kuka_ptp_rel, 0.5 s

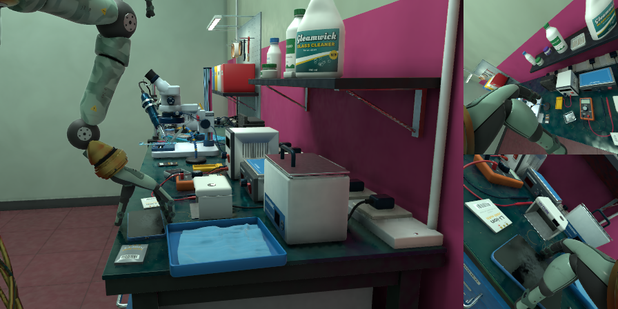R joints 88 -8 9 111 40 61 13, 317 -181 775, 0 0 -100, 77 -64 1, 81, tips 13 -10 103, 18 88 105, 4 89 105. L joints 135 0 75 66 103 80 -116, 449 -30 1202, 0 0 -100, -100 0 0, 81, tips 13 10 103, 18 -89 104, 3 -89 105. Torso joints 746. Camera -161 -748 1045, 79 58 -19, 59 -81 -1

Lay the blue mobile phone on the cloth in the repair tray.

R: PTP_REL {A1 -1.33, A2 0.01, A3 -0.32, A4 -1.91, A5 -0.03, A6 -0.57, A7 -0.43}
R: GRIP(70.4)
R: SET_thumb({thumb_x -0.1, thumb_y 8.5, thumb_z 0.6})
R: SET_index({index_x 0.1, index_y -10.3, index_z 0.9})
R: SET_middle({middle_x -0.2, middle_y -10.6, middle_z 0.1})
L: PTP_REL {A1 -0.28, A2 -0.24, A3 -0.08, A4 -0.65, A5 -0.02, A6 -0.03, A7 -0.39}
